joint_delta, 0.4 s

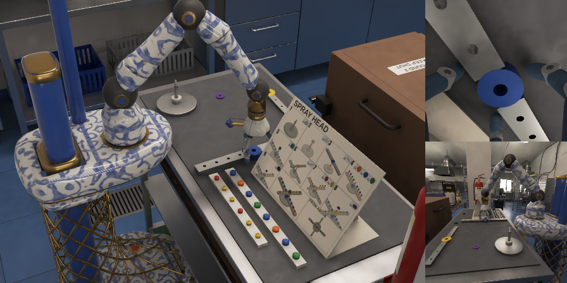R joints 13 37 -14 110 15 35 -68, 461 -183 32, 1 0 -100, 86 52 0, 84, tips 0 -51 147, 43 25 147, -43 25 147. Torso joints 577. Base. Camera -296 -1446 1206, 34 72 -61, 90 -43 0

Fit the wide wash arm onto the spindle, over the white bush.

R502504503503502492498496t500503500i497499500m502499500 B500500500
